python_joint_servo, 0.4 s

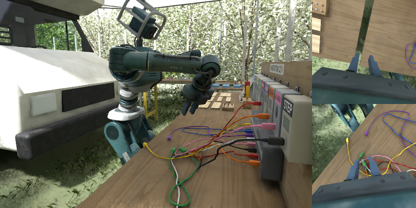R joints 98 68 -104 82 123 -103 -122, 394 -378 187, -41 39 -82, 68 73 1, 28. L joints 59 94 -46 130 93 -89 36, 338 373 232, 20 0 -98, -1 -100 0, 28. Torso joints 395. Base. Camera 550 -1180 368, -33 93 -18, 94 34 -2
right.servo_j([1.717, 1.184, -1.811, 1.426, 2.154, -1.804, -2.127])
right.gripper.move(0.028)
left.servo_j([1.037, 1.645, -0.808, 2.273, 1.631, -1.558, 0.633])
left.gripper.move(0.028)
torso.move(0.395)
base.move(0.000, 0.000, 0.000)

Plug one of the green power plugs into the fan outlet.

right.servo_j([1.565, 1.068, -1.840, 1.359, 1.983, -1.795, -2.525])
